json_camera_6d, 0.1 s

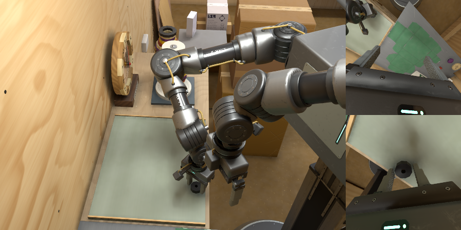R 84 254 1240, 0 71 70, -77 -45 46, 48. L 117 157 831, 0 71 70, 37 65 -66, 110. Base. Camera 1091, 0 -71 -70
{"right": {"position": [0.084, 0.254, 1.240], "rotation": [-0.644, 0.540, -0.542, -0.765, -0.452, 0.458], "gripper": 0.048}, "left": {"position": [0.117, 0.157, 0.831], "rotation": [0.928, -0.261, 0.264, 0.371, 0.653, -0.660], "gripper": 0.110}, "base": [0.000, 0.000, 0.000]}

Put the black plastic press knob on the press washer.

{"right": {"position": [0.083, 0.259, 1.245], "rotation": [-0.643, 0.540, -0.544, -0.766, -0.452, 0.457], "gripper": 0.048}, "left": {"position": [0.117, 0.157, 0.831], "rotation": [0.928, -0.260, 0.265, 0.371, 0.653, -0.660], "gripper": 0.110}, "base": [0.000, 0.000, 0.000]}
